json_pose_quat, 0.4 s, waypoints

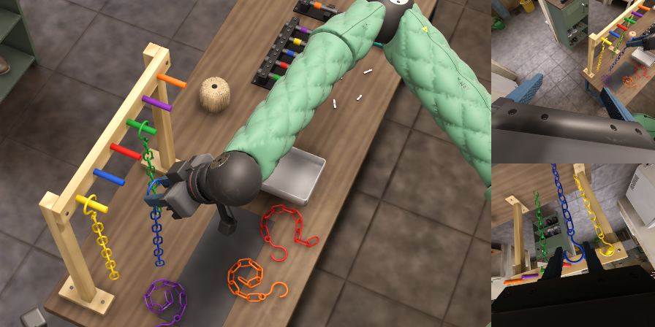R 786 -105 415, 71 -7 -70, 19 98 10, 37. L 796 268 621, 56 -47 -68, -81 -51 -30, 110. Camera 417 520 1665, 17 -50 -85, -95 -32 0
{"right": {"position": [0.786, -0.105, 0.415], "rotation": [0.386, 0.110, 0.916, 0.010], "gripper": 0.037}, "left": {"position": [0.796, 0.268, 0.621], "rotation": [0.054, 0.774, -0.493, 0.395], "gripper": 0.110}}

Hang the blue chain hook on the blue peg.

{"right": {"position": [0.814, -0.091, 0.419], "rotation": [0.420, 0.048, 0.906, -0.017], "gripper": 0.028}, "left": {"rotation": [0.054, 0.773, -0.493, 0.395]}}
